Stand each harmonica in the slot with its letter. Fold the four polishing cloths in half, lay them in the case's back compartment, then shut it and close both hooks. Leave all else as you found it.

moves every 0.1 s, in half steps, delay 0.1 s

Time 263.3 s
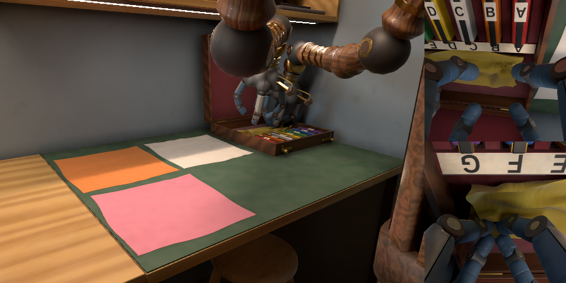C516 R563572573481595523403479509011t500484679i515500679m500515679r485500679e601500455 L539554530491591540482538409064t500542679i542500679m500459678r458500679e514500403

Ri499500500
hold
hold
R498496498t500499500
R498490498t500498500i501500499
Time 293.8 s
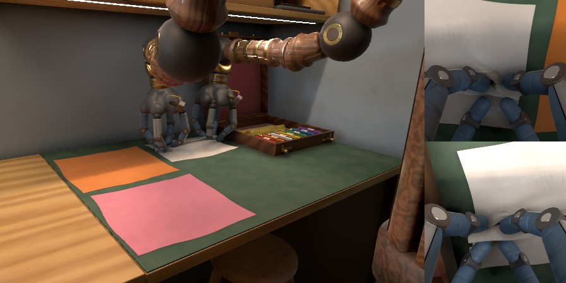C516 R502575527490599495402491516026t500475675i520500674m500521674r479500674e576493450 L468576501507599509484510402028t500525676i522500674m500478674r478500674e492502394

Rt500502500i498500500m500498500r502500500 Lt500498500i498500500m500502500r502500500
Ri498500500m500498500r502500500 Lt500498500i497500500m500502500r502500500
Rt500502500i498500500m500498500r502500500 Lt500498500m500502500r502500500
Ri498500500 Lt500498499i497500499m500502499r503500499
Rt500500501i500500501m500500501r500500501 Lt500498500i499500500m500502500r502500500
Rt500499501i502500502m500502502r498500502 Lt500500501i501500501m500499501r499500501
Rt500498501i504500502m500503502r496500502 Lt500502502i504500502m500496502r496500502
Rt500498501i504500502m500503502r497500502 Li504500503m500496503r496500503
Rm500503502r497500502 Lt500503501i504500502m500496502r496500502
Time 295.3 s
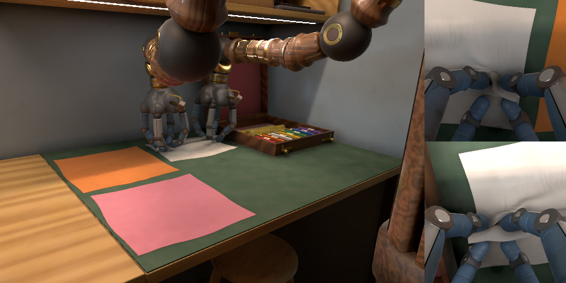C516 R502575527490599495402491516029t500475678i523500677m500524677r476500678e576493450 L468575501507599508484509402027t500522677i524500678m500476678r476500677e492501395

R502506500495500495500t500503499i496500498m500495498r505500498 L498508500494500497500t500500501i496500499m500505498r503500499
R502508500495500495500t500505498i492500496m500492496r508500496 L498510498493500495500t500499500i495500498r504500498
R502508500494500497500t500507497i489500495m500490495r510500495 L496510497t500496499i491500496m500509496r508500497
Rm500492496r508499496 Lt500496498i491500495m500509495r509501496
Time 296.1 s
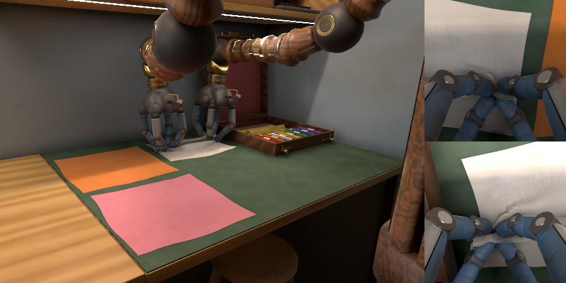C516 R503576528494599490401495516014t500481675i514500673m500514673r486500673e573489455 L468576501511599503485505401012t500517674i515499673m500486673r486500673e490499399

L496506497r502500500
R504502503i497500499m500497499 L496506497i496501499
Rt500502500r502499499 L494504497m500502500
R504502503i496499499 Lt500499500
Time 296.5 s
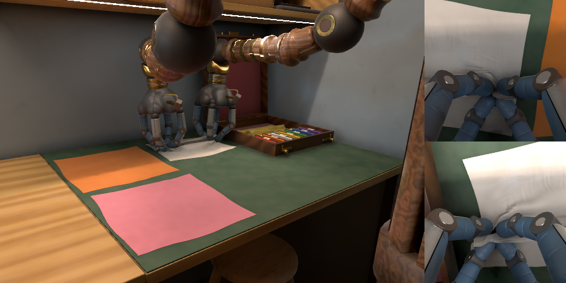C516 R503576528494599490401495516013t500482675i514501674m500514673r486501674e573489455 L467576501511599503485505401010t500516674i516499674m500486673r486499673e490499398

Rm500496499r503499499 L494506497r502501499
R506504501t500502499i495499498 L495506495i495502498m500503499r503501499
Lt500499500
Rm500496498r503499499 Li494502497
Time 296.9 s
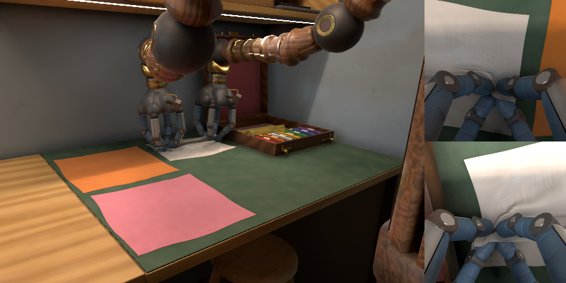C516 R503576528494599490401495516011t500483675i515501675m500514674r487501674e573489455 L467576501511599504485505401010t500516674i516498675m500486674r486499674e489499398

Lt500499500
hold
Rt500502500
Lt500499500i493502497m500503498
Rm501496498
Ri494499498m501495498r503499499
R502504500t500502499 Lr503501498
hold
Rt500503499i493499497r504499498
Lt500499500
R502502500 L496504497
Rm501494497 L496502497
R502500500
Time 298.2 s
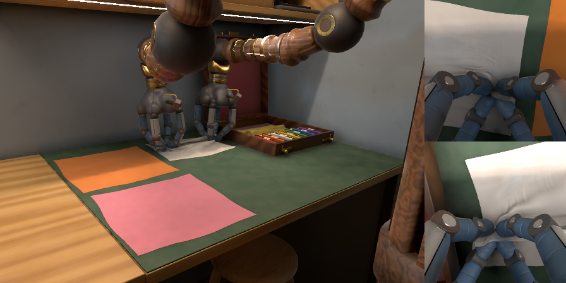C516 R503576528494599490401495516010t500484676i514501676m499513675r488501674e573489455 L467576501511599504485505401009t500515675i516498675m500487674r487498674e489499398

L497500495m500504499
R504500499r504499499 Lt500498500
R504498499t500504498 L496500497r504501499
Ri493499496 L496498497t500498499i492502496
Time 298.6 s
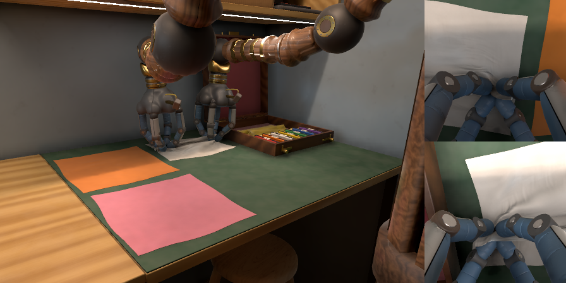C516 R503576528493599490401495516010t500484676i514501676m499513675r489501674e573489455 L467576501511599504485505401008t500515675i517498675m500488674r487499674e489499398

Lt500498499m500504498
Lt500497499r505501498
hold
Li491502497m500504498
hold
Li491502496r505502497
L498500498t500497498
Ri493499496 Li491502495m500505497
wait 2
Lm500505498
R502498498 L498498498
R502496498502498500500 L498496498
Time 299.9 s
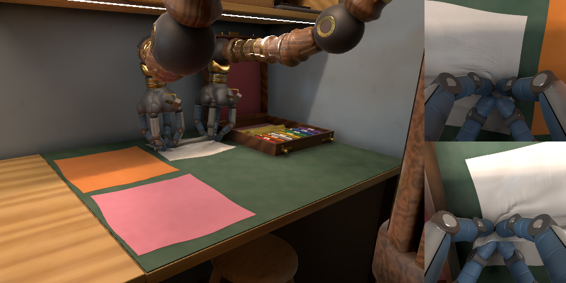C516 R503576528493599490401495516010t500484676i514501676m499513675r489501674e573489455 L467576501511599504485505401007t500514676i515498676m500488675r487498675e489499398

R502494498 L501494496502498502500
R502490498504498501500 L501492496
R504490499504498501500m501493496 L503490496502498500500
R502490498504498501500 L502490498502498500500
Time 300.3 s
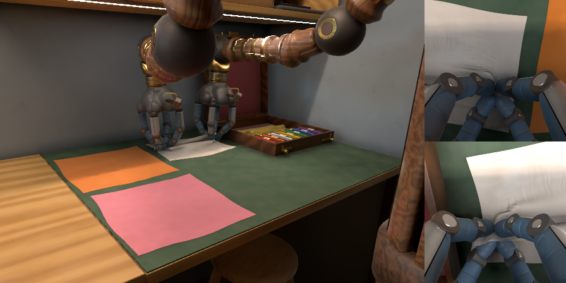C516 R503574528493599492401494515010t500484676i512499675m500513675r489501674e574490454 L466575500510599505486506401006t500514676i513499675m500489675r487499675e490500397

R502490498504498501500 L504490499504498503500i494501497
R503488496504498501500 L505488497504498503500
R503486496506498501500 L505488495504498503500
R503486496508498503500i494501497 L503486496508498503500
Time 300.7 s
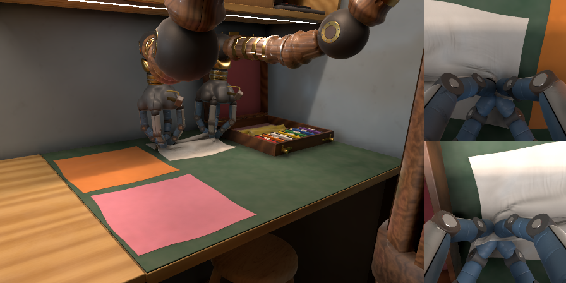C516 R503572528493600495401494513010t500484676i512499675m500513675r489501674e575492452 L467572500509599507487509401006t500515676i512500675m500489675r487499675e491501395

R503484494510498503500 L505484495509500505500
R503482494513500506500 L505482495511500508500
R505482493513500506500 L505480495511500508500
R505482493513500506500 L505482493511500508500
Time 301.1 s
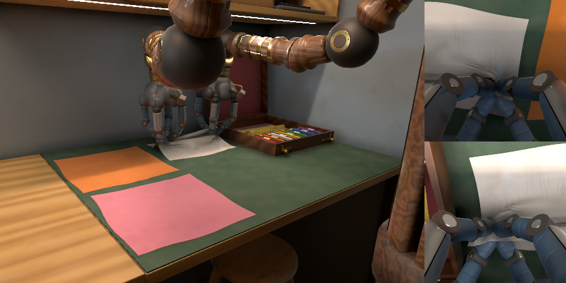C516 R504569528489599503401489512010t500484676i512499675m499513675r489501674e579497447 L468569500505599515487515402006t500515676i512500675m500489674r487499675e493504390

R505482493513500506500 L505482495513500508500
R505486493511500506500 L505484495511500508500
R503486494510500503500 L505486495507500505500
R503490496506500503500 L503492496506500503500
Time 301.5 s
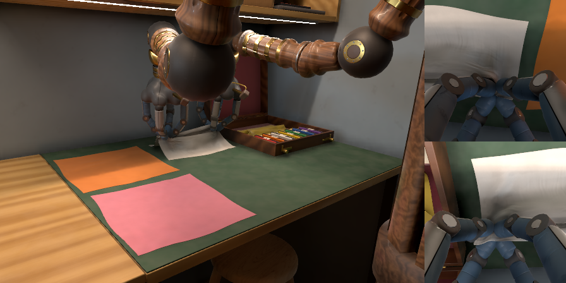C516 R504565527485598512402484510010t500484676i512499675m499513675r489501674e584501441 L468565499499597523486523404006t500515676i512500675m500489674r487499675e497508383

L502496498
L502498498
hold
hold
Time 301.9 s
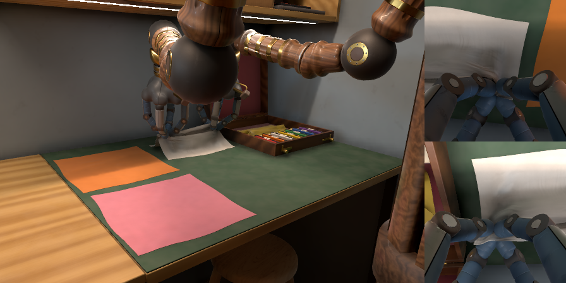C516 R504565527484598514402483510009t500484676i512499675m499513675r489501674e585503439 L468565499498597525486524404006t500515676i512500675m500489674r487499675e498508381

hold
R500498498502500500500
hold
R502498498
hold
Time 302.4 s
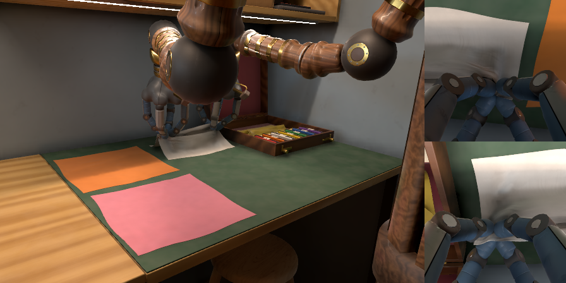C516 R504565527484598515402483510009t500484676i512499675m499513675r489501674e585503439 L468565499498597525486524404006t500515676i512500675m500489674r487499675e498508381

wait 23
R503496496 L502496498502500502500
R503494494502502502500 L505494497504500503500
R505494495506502503500 L505494493506500503500
R507492491507500505500 L505492491507500505500
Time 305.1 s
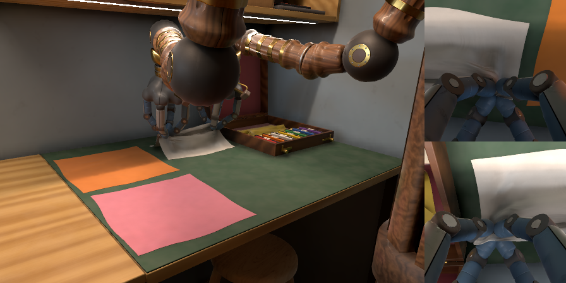C516 R505564526484597516402482511009t500484676i512499675m499513675r489501674e586503438 L469564499497596526486526404006t500515676i512500675m500489674r487499675e499509380

R510490489509500505500 L508490489507500507500
R510488487511500508500 L512488488511500508500
R512488486513500508500 L512486486513502510500
R513484484515500510500 L513484482515502510500
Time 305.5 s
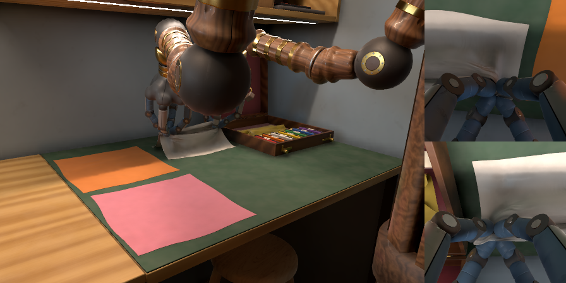C516 R506562524479595523403476509009t500484676i512499675m499513675r489501674e591507433 L470562497492594533484532406006t500515676i512500675m500489674r487499675e502511374

R513482482517500511500 L515484482515500510500
R513484482517502511500 L515484482515500510500
R513486482515502510500 L515484482515500510500
R515484480515500508500 L515484480515500510500
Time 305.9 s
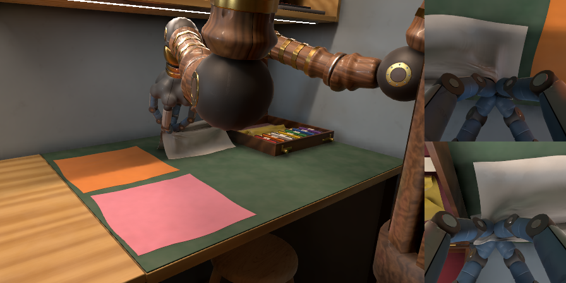C516 R509558521472590534405468506009t500484676i512499675m499513675r489501674e600511424 L473558493485589543480540411006t500515676i512500675m500489674r487499675e508514364

R517482478515500508500 L515482480515500510500
R518480476513500508500 L517480478513500510500
R520480475511502508500 L522478475511500508500
R524478473511502508500 L523478471511500508500
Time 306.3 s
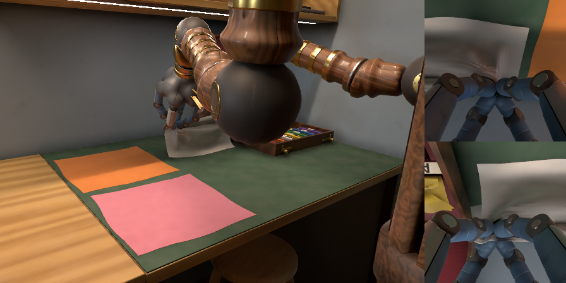C516 R512554517467584543408462503009t500484676i512499675m499513675r489501674e608514416 L476554489479583552477548415006t500515676i512500675m500489674r487499675e515515354

R527476470511500506500 L525476469509500505500
R525474467509500505500 L527474470509500505500
R525474469508502503500 L527476470509500505500
R529476470508502503500 L529476470507500505500
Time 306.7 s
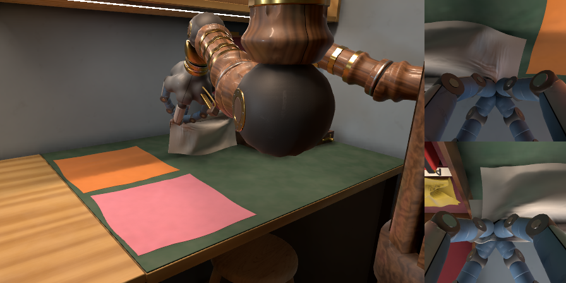C516 R518549510463579549409458501009t500484676i512499675m499513675r489501674e617516407 L482549483476578558475553419006t500515676i512500675m500489674r487499675e521516344

R531478470506502503500 L531476470505500505500
R535478473 L535478471
R538478474502500500500 L538480474502502500500
R542480476 L542480476500500498500
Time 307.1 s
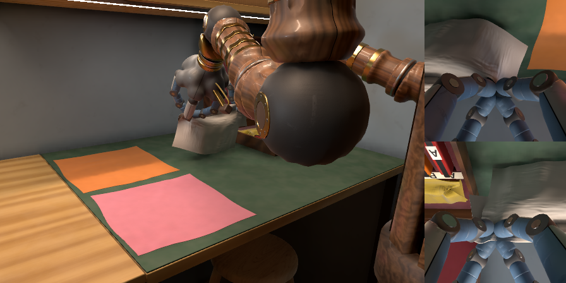C516 R525543504463576553410456500009t500484676i512499675m499513675r489501674e625516401 L489544477474575561473555421006t500515676i512500675m500489674r487499675e526515335

R544484478498500498500 L546482477496500497500
R547484481497500495500 L547484481494500497500
R549486483495500495500 L547486483495500495500
R549488487495500495500 L549486487495500495500
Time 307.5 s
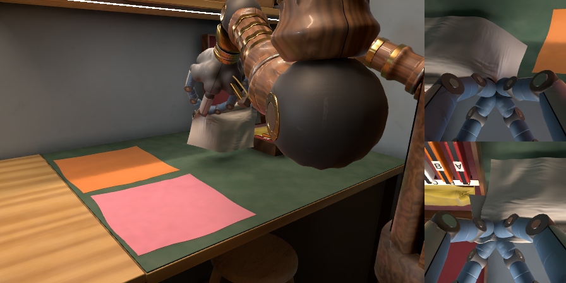C516 R535540500464578552409458500009t500484676i512499675m499513675r489501674e631515395 L499540472476577559474553420006t500515676i512500675m500489674r487499675e528514331

R550488491495500495500 L552490490494500497500
R553490498495502495500 L555492498494500497500
R556492505495502495500 L554492504495500495500
R557494511494500497500 L555494511495500495500
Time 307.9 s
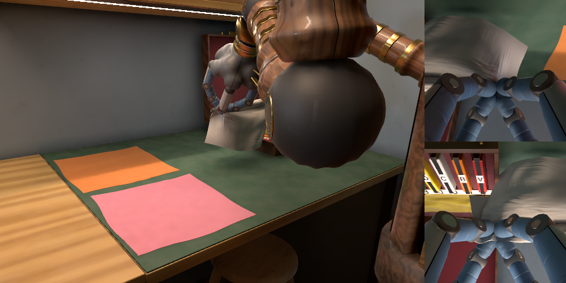C516 R547538499467581548408461503009t500484676i512499675m499513675r489501674e635515392 L511538471478580556476551417006t500515676i512500675m500489674r487499675e528514332

R554496514494500497500 L554496514495500495500
R554498518495500495500 L554498518
R553498522497500495500 L554498520496502497500
R551498522497500495500 L553500522495502495500
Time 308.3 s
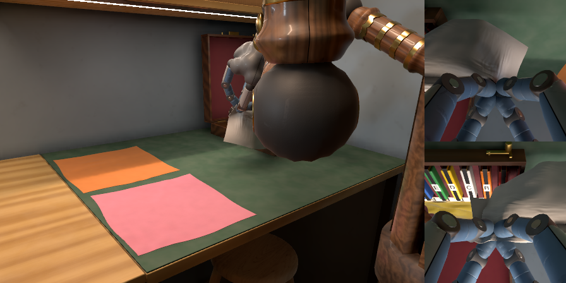C516 R559537503469584545407464504009t500484676i512499675m499513675r489501674e636514390 L523538475480582553477549416006t500515676i512500675m500489674r487499675e525515339

R553498524 L553500524
R552500528496500497500 L552500528498500498500
R552500530 L552500530498500498500
R550500532498502498500 L550500532498502498500
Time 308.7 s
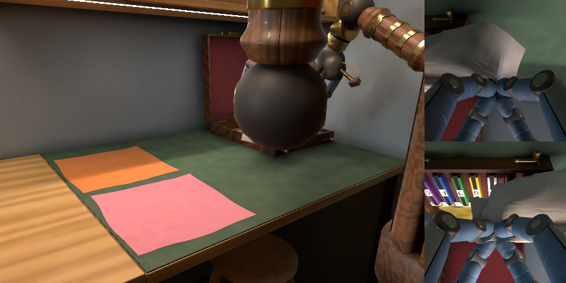C516 R571537509471585543406465505009t500484676i512499675m499513675r489501674e635515392 L535538481481584551478547415006t500515676i512500675m500489674r487499675e521516350

R547502534 L546500531498502498500
R545500533500500498500 L546500531
R543500533 L543500533498500498500
R544500531 L544500531
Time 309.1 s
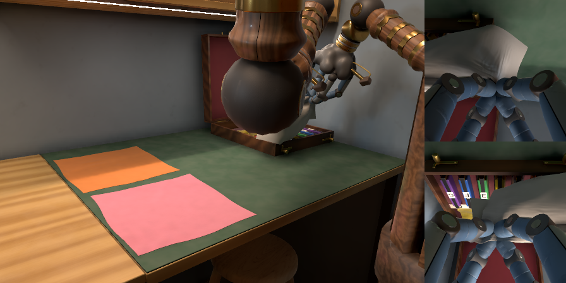C516 R581538517471586542406466505009t500484676i512499675m499513675r489501674e633515395 L546539489482585550478546414006t500515676i512500675m500489674r487499675e518515362

R542500529 L542500529
R535500526 L536500526
R531500521 L529500521
R522498516 L520500513
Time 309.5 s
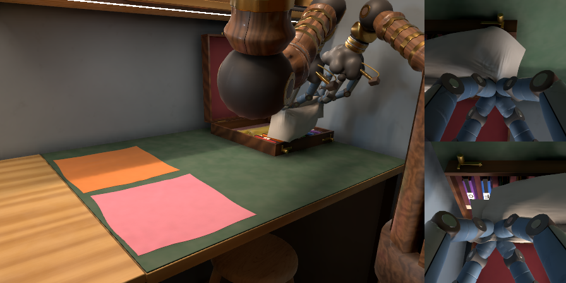C516 R590539524471586542406466505009t500484676i512499675m499513675r489501674e631515398 L555539496482585549478546414006t500515676i512500675m500489674r487499675e517512374

R513496510500500498500 L515500508
R508498503 L507498505
R504500501 L504498501
R502498498
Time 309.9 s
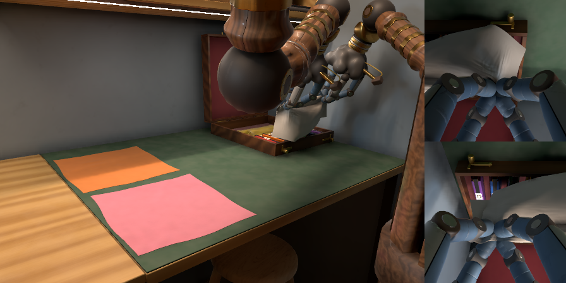C516 R593539526472586542406467505009t500484676i512499675m499513675r489501674e629516401 L557539498483585550478546414006t500515676i512500675m500489674r487499675e517511379

hold
hold
hold
hold
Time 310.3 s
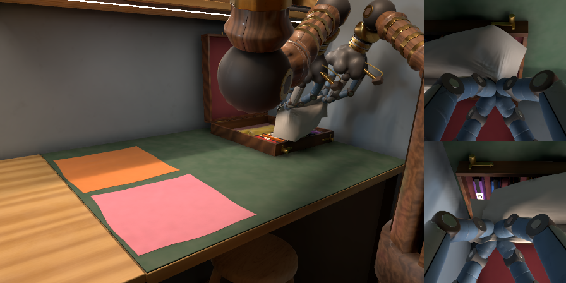C516 R594539526472586542406467505009t500484676i512499675m499513675r489501674e629516401 L558539498483585550478546414006t500515676i512500675m500489674r487499675e517511379

hold
R497498495 L497498495
hold
hold
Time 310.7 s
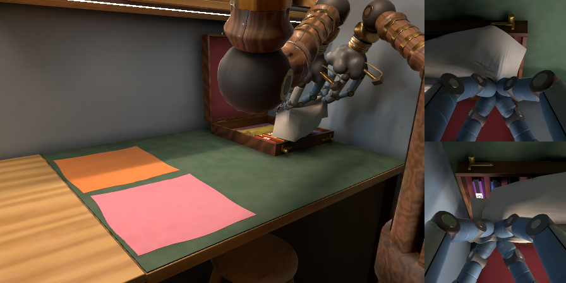C516 R593539526472586542406467505009t500484676i512499675m499513675r489501674e629516401 L557539498483585550478546414006t500515676i512500675m500489674r487499675e517511379

R498498498 L498498498
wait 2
L498500498
R500500500 L498500500
R499502504 L497502504
R499504508 L499504508
